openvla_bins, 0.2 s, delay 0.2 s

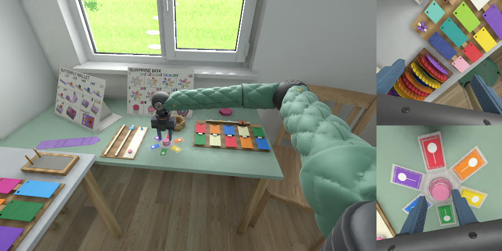R -118 62 880, 0 80 60, 99 7 -8, 42. L -712 199 141, 0 80 60, 90 -25 34, 110. Head -25 37. Camera 626, 0 -80 -60

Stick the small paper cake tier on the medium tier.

99 133 118 128 128 128 83 128 128 128 128 128 128 255 128 128
